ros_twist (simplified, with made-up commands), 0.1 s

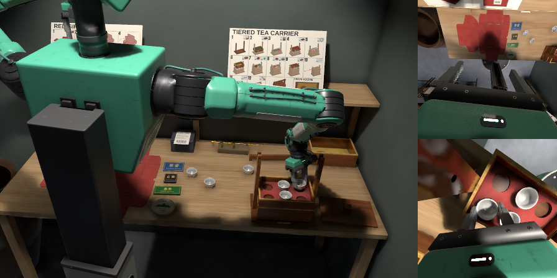R 448 -607 908, -16 -19 -97, -76 65 0, 48. L 424 251 1457, 0 0 -100, 0 -100 0, 110. Base. Camera -752 -481 1868, 82 18 -55, 22 -98 1

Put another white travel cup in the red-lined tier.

right_twist: {linear: {x: -0.003, y: 0.001, z: -0.039}, angular: {x: 0.00, y: 0.00, z: 0.00}}
right_gripper: {position: 0.042}
left_twist: {linear: {x: 0.000, y: 0.000, z: 0.000}, angular: {x: 0.00, y: 0.00, z: 0.00}}
left_gripper: {position: 0.110}
cmd_vel: {linear: {x: 0.000, y: 0.000}, angular: {z: 0.00}}
